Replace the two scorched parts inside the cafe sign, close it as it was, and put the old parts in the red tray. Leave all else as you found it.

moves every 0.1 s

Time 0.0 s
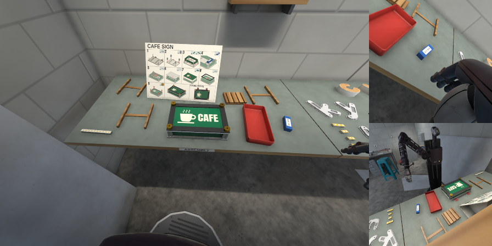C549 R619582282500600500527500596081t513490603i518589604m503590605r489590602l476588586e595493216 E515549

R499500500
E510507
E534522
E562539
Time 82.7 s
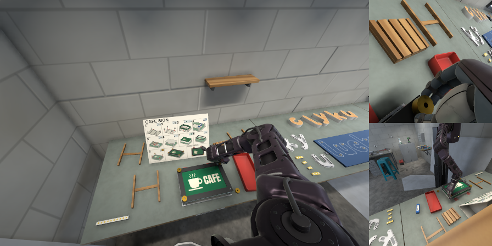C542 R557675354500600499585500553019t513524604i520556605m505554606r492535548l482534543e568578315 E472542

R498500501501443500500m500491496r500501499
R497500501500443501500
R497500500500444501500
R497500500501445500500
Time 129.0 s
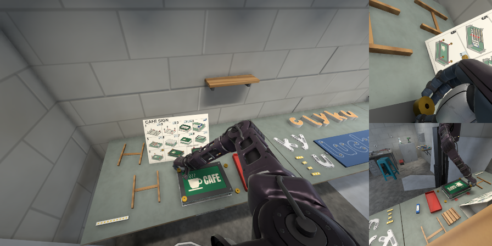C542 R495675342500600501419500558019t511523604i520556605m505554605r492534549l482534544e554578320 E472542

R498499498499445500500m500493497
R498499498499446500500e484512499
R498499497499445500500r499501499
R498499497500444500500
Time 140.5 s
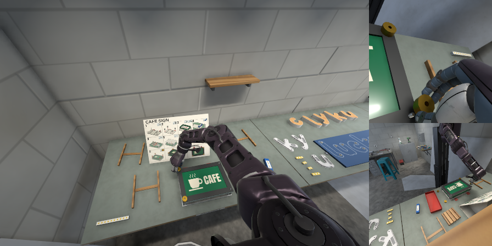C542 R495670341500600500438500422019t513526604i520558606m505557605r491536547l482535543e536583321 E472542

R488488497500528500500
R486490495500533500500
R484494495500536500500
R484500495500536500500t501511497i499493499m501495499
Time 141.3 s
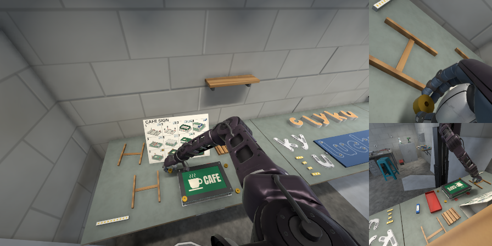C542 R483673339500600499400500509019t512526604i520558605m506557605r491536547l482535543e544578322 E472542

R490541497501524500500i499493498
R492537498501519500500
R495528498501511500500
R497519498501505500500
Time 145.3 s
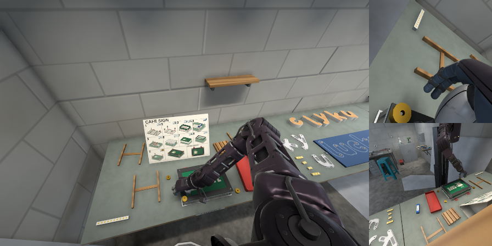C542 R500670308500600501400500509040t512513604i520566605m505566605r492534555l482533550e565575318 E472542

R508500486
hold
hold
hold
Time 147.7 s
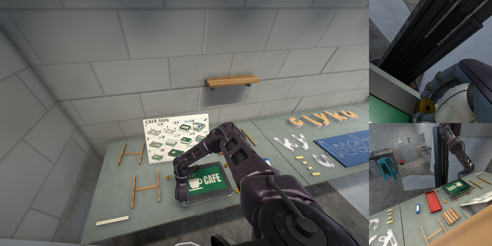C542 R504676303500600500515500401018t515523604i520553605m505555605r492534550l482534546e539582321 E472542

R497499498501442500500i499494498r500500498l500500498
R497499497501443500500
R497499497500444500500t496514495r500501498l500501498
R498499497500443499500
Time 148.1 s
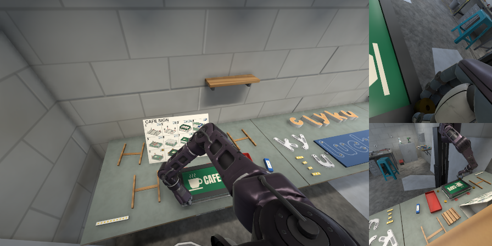C542 R504676304500600500577500436018t515523604i520553605m505554605r492534549l482534544e524582320 E472542

R498499496500443500500
R498499496500443500500
R499499496500442500500t496514496r499501499
R499499496500446500500t497510497i500496499m500495498r500501499
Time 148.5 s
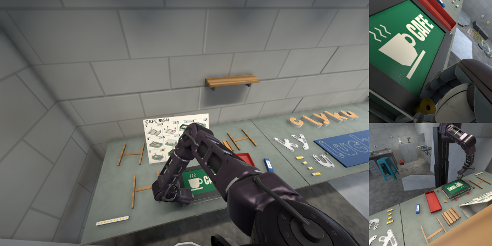C542 R504676304500600500599500513018t514523604i520553605m505555605r492535548l482535543e513579318 E472542

R500499495500461500500t499503499i500499499m500498499r500501500e491499497
Rt501499500i500501500m500501500r500499501e501503499
R501499496499513500500t500497500i499503500m500503500
R500500497499539500500t499497500
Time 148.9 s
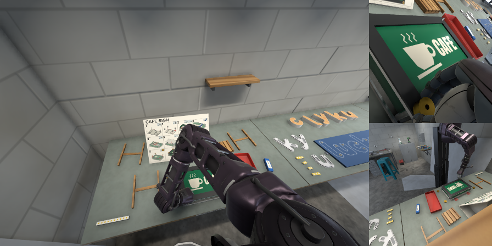C542 R504676304500600500588500547022t515521604i520555605m505556606r492535548l482535543e512580318 E472542

R500500497500552500500
R499500498500554500500t500499500i500501500
R499500499500555500500t500501500
R499500499500554500500t500501500
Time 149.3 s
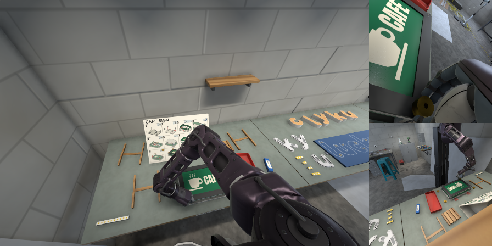C542 R504676303500600500598500482026t514519604i520557605m505558606r492535548l482535543e521583319 E472542

R500499499500554500500
R500499499500554501500i500501500m500501500l500500501
R500500499500554501500
R500500498500554500500r500500502e537500500
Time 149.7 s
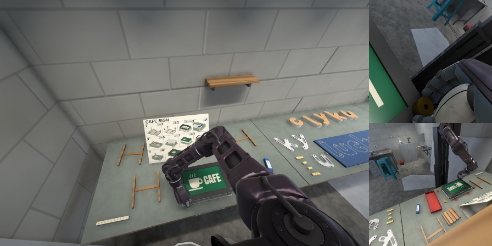C542 R503676303500600500546500411026t514520604i520558605m505559606r492535548l482535543e536585319 E472542

R500500499500554500500l500499502
R500500498500554500500
R500500498500554501500
R500499498500554501500t499504500i500496500m501494499r500499506l501499505
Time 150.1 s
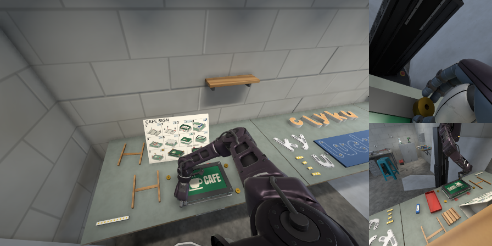C542 R503676303500600500468500405026t514520604i520558605m505559606r492535550l482534545e552585318 E472542

R500499498501553500500
R499499498500551500500t499501500i500495500
R499499498500536501500t500501500i500499500m500499500
R499500498500516501500t501507498i500498499m499496498r500500499
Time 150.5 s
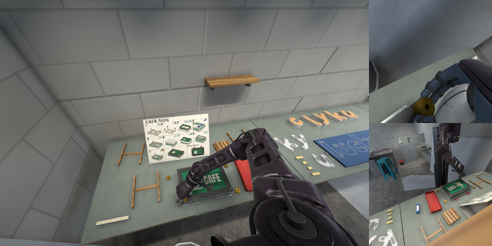C542 R503676304500600499415500447022t513521604i520555606m506556606r492534555l482533550e565582315 E472542

R499500498501486500500t502513496i499496498m499494497r500500497l500500498
R499500499501460500500t502515496i499494498m500493497
R498500498500448500500m500493498l501500498
R499499498499445500500t500513497r500500498l501500498
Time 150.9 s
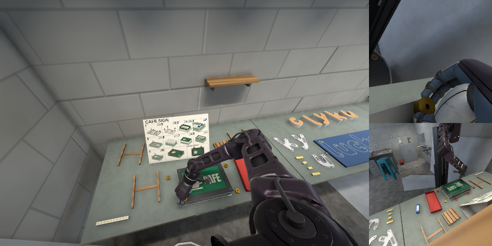C542 R503676304500600500437500423019t514523604i520555605m505555605r492534553l482533548e558585316 E472542

R499499498500444500500r500500498e457502510
R499499498500445500500t499514496r500500498l500500498
R499499498500444500500
R499499498500445499500t498514496r500500498l500500498
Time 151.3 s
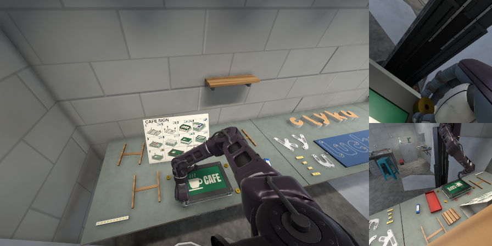C542 R503676303499600500521500402019t515523604i520554605m505554605r492533551l482533546e541585319 E472542

R499499498501445499500
R499499498501445500500
R499499498501445500500r500501498l500501499e465493499
R500499498500444500500
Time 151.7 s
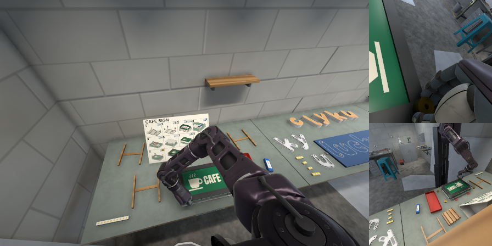C542 R503676303499600500585500447019t515523604i520554605m505554605r492534549l482533544e526584319 E472542

R500499498500445499500
R499499498501445499500
R500499498501445500500t497513496r499501499l500501499
R500499498500447500500t497510497i499496499m500496498
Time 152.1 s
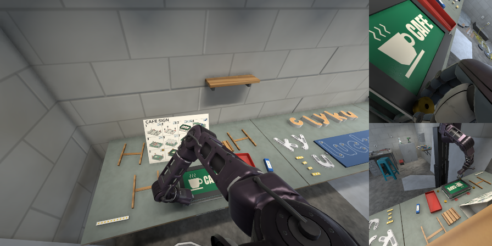C542 R504676304500600500597500524019t515523604i520555605m505555605r492534548l482534543e516581318 E472542

R500499498500462500500t499503499i500498499m500498499r500501500l501500500e484493498
R500499498500478500500t501499500i500501500m500501500r501499501l500499501
Rt500497500i500503500m500503500
R500500498500497500500
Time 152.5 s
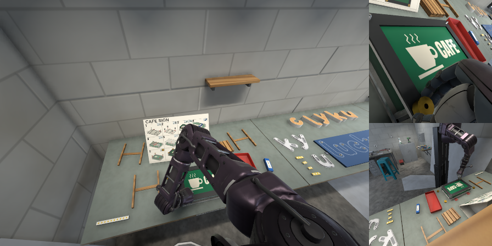C542 R504675304500600500582500558022t515522604i520557605m505556605r492534548l482534544e511579317 E472542

Rt500498500
Rt500499500m500501500r500500501l500500501
R499499499500504500500t499499500m500501500l500500502
R499499499500522500500t498499500i500501500r499500504l500499503
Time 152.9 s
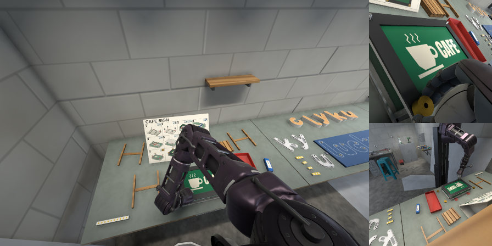C542 R504675303500600500582500557026t515520604i520558605m505558605r492534549l482534545e511579318 E472542

R500500499500542500500l500500502
R500500499500552500500l501499503
R500500500500554500500r500500502
R499500499500555500500l501499502
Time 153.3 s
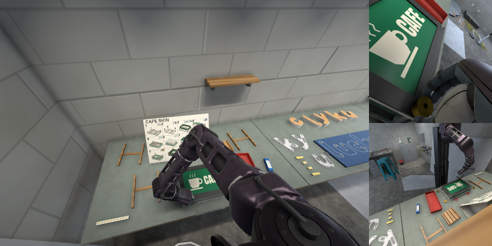C542 R504675304500600500600500492027t513519604i520559605m505559605r492534553l482533548e520582319 E472542

R499499499500555500500r500500502
R499499499500554500500r500500502l500500501
R500500499500553500500e531502502
R500500499500554500500l500500501
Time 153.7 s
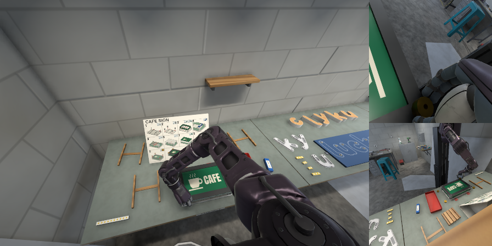C542 R503675303500600500571500429027t513519604i520559605m505559605r492534555l482532549e532585320 E472542

R500500498500554500500
R500500499500554500500
R500500499500554500500
R500499498501554501500
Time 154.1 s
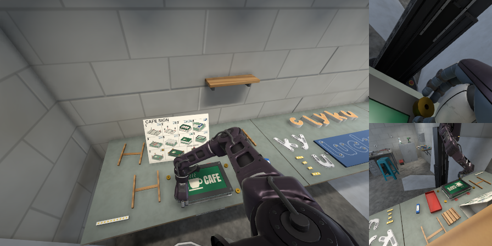C542 R503675304501600499488500401027t513519604i520559605m505559605r492534555l482532550e548585318 E472542

R500499498501554501500t499504500i500496500m500495500
R499499498500554501500
R499500498500551500500t500504500i500496500e529491493
R499500497500536500500t501500500i500501500m500499500
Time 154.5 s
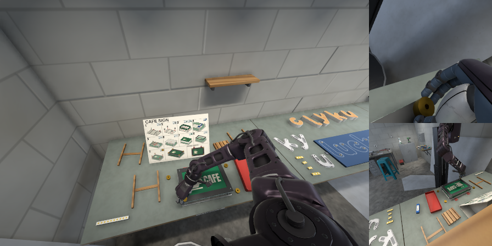C542 R503676304501600500421500438022t512521604i520556605m505556606r492534555l482532550e563583315 E472542

R499499498500516501500t501505499i499498500m500497499
R499500498501486501500t501511497i499496499m500494497r500500498l501500498
R499500498501460500500t502515496i499494498m500493497
R499499498500447500500t501513496m500493497r500500497
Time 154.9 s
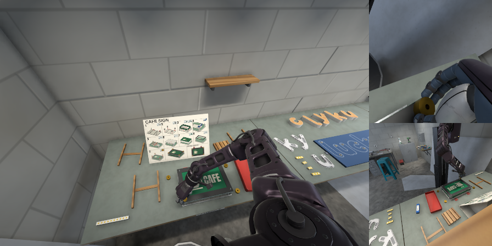C542 R503676304500600501430500429019t513523604i519555605m505555605r492534554l483532549e562584315 E472542

R499499498499445500500t501514496i500494498m500493497l501500498
R499499498500444500500t500514496m500493498r500500498
R499499498500445500500r500500498l500500498
R499499498501445499500i499495499r500500498l500500498
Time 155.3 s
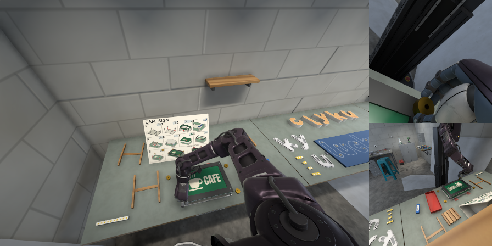C542 R503676303499600500501500400019t514523604i520554604m505554605r492533552l483532547e546586318 E472542

R499499498501444499500e456498504
R499499498500445500500r500500498l500501498
R499499498500445500500
R500499498501444500500e463492500
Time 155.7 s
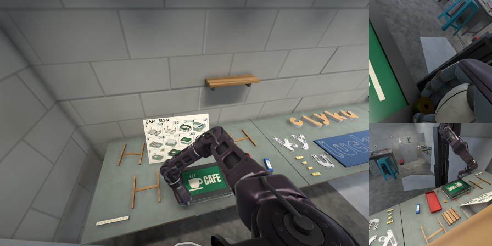C542 R503675303499600499572500431019t514523604i520555605m505554605r492533549l482533544e530585319 E472542

R499499498501444500500t498514496r500501499l500501499e460485500
R499499498501445499500
R500499498501445499500
R500499498500444500500
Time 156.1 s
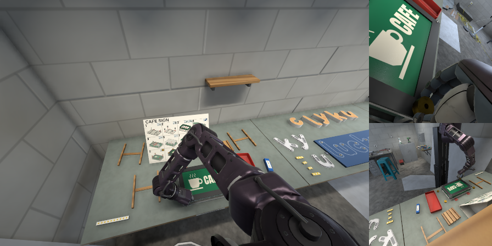C542 R504675303500600500600500494019t514523604i520555605m505554605r492534548l482534544e516580318 E472542

R500499498500447500500t498510497i499495499m500495498r500501499
R500499498500462500500t499503499i500498499m500498499r500500499
R499499498500482500500t500499500i500501500m500501500r500499500
R500499499500513500500t500497500i500503500m500503500r500499501
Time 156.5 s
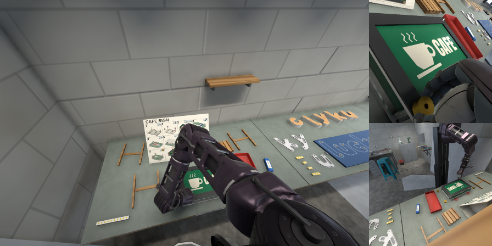C542 R504675304500600500584500554021t514522604i520556605m505555605r492534548l482534543e511579317 E472542

R500499499500539500500
R500500499500551500500
R499500499500554500500
R499500499500554500500m500501500
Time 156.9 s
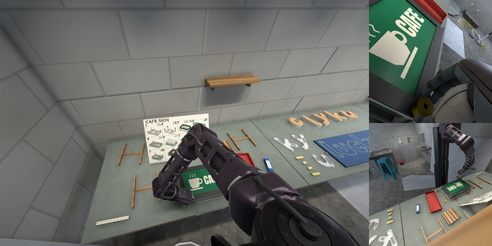C542 R504675303500600500600500491025t514520604i520558605m505558605r492534549l482534543e518581319 E472542

R500500499500554500500t499500500m500502500r500500503l500500501
R500500499500554500500i500501500l500499504
R500499499500553500500r500499503
R500499499500554500500r500500502
